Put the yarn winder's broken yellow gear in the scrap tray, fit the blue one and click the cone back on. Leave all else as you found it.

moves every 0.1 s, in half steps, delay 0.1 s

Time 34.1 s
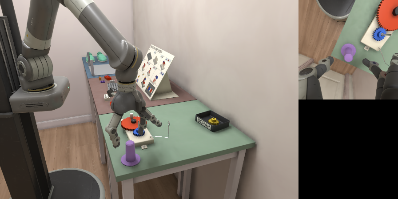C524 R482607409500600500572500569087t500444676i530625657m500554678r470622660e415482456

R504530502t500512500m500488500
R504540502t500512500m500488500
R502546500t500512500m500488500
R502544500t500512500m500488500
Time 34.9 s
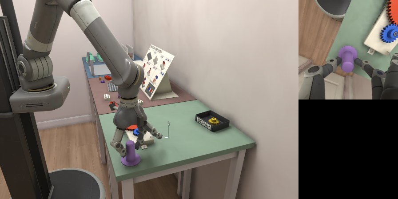C524 R483621409500600500572500569036t500469676i530625657m500528678r470621660e421488452

Rt500504499m500493498r500503497
Rt500511495i500496503m500479491r500500499
Rt500519491i500493506m500467484r500496503
Rt500522491i500492507m500466484r500494505
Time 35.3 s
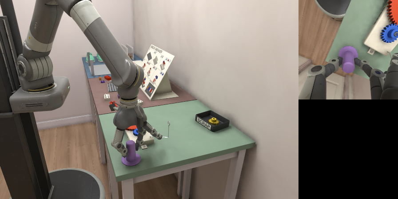C524 R483621409500600500572500569030t500472677i530624658m500525679r470620662e421488452

R500496500t500524491i500492506m500465484r500494504
R500480500i500492506r500496503
R500460502i500492506r500497502
R502440518i500492505r500495503
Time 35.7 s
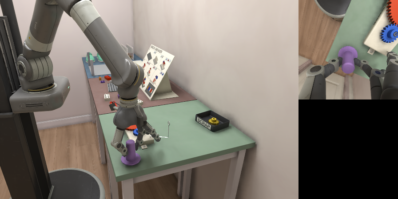C524 R483619409500600500572500569028t500473676i530614666m500524678r470611668e420487453

R507428540i500493505r500497502
R511428562i500497502r500497502
R513436578i500497502r500496502
R515446586i500501499r500498501
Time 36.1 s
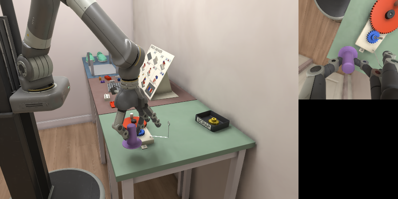C524 R484605417501600500572500569028t500473676i530607671m500524678r470607671e414481460

R515454590r500498501
R515466588r500497502
R515480578
R511494552
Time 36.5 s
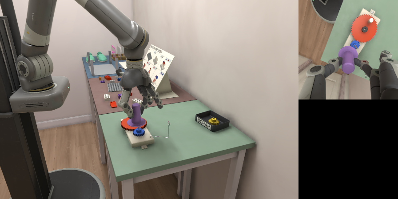C524 R488594437500600499572500569028t500473676i530603673m500524678r470604672e408476469

R504504526r500500499
R502506510
R502504506r500500499
Rr500496502
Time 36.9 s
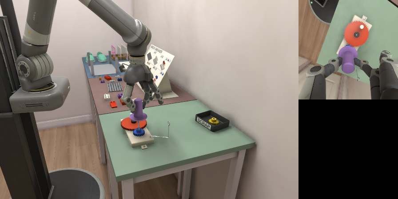C524 R489594444500600500572500569028t500473676i530603673m500524678r470601674e408475472

Rr500494503
hold
hold
hold
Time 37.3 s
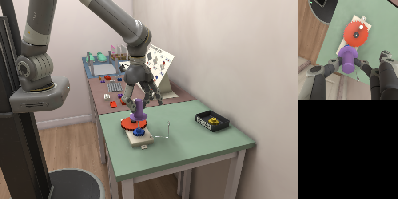C524 R489595445500600500572500569028t500473676i530603673m500524678r470596676e409475472

R498508500t500528488m500458478r500498500
R498516498t500530487m500456477
R498520498r500499500
R498524498
